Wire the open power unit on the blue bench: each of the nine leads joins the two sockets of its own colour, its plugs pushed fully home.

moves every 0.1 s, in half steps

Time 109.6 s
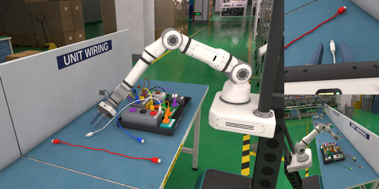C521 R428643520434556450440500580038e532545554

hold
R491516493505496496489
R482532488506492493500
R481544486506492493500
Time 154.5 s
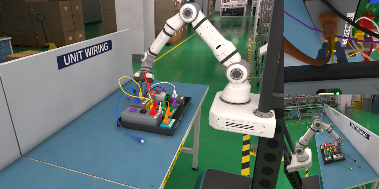C521 R489630587477580445592501462018e561517591

R502522504
hold
R503506501
R501500502
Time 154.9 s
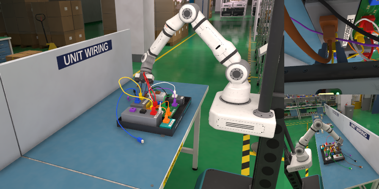C521 R489631587477580445592501462018e560517591

hold
hold
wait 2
R503500503502500499512
hold
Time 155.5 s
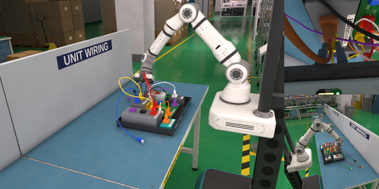C521 R489631587477581446592501462018e560517591

hold
hold
R500498500
hold
